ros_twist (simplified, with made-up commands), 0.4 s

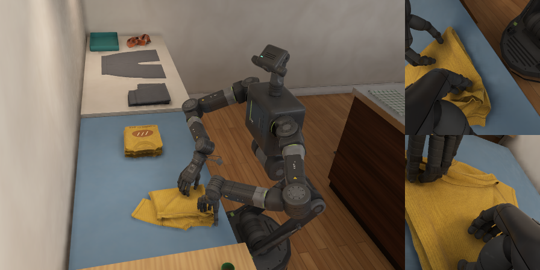R 403 99 21, 0 -1 -100, 79 61 -1, 43, tips 15 18 124, 21 76 125, 4 76 125, -13 76 122, -28 79 109. L 357 292 39, -1 25 -97, -4 97 26, 96, tips 15 12 123, 21 -105 125, 4 -106 125, -13 -107 122, -28 -103 103. Base. Camera 720 1297 1153, -24 -80 -55, -97 24 6

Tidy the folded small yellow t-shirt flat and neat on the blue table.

right_twist: {linear: {x: 0.000, y: 0.000, z: 0.000}, angular: {x: 0.00, y: 0.00, z: 0.00}}
right_gripper: {position: 0.042}
right_thumb: {thumb_x: 0.001, thumb_y: 0.002, thumb_z: 0.001}
right_index: {index_x: 0.003, index_y: 0.000, index_z: 0.002}
right_middle: {middle_x: 0.000, middle_y: -0.002, middle_z: 0.000}
right_ring: {ring_x: 0.000, ring_y: 0.000, ring_z: 0.000}
right_little: {little_x: 0.000, little_y: 0.000, little_z: 0.000}
left_twist: {linear: {x: -0.001, y: 0.045, z: 0.000}, angular: {x: 0.00, y: 0.00, z: 0.00}}
left_gripper: {position: 0.096}
left_thumb: {thumb_x: 0.000, thumb_y: 0.000, thumb_z: 0.000}
left_index: {index_x: 0.000, index_y: 0.000, index_z: 0.000}
left_middle: {middle_x: 0.000, middle_y: 0.000, middle_z: 0.000}
left_ring: {ring_x: 0.000, ring_y: 0.000, ring_z: 0.000}
left_little: {little_x: 0.000, little_y: 0.000, little_z: 0.000}
cmd_vel: {linear: {x: 0.000, y: 0.000}, angular: {z: 0.000}}
